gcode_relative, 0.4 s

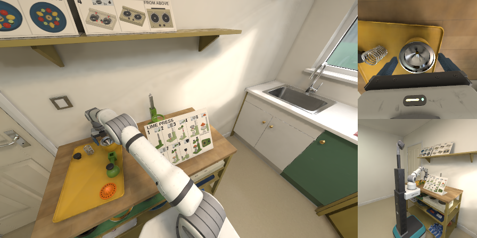R 733 293 71, 1 1 -100, 6 -100 -1, 110. Base. Camera 0 111 726, 69 -35 -63, -46 -89 0

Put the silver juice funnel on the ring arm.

G91 G1 X0.7 Y0.1 Z-0.6 A0.0 B0.0 C0.0 S88.9
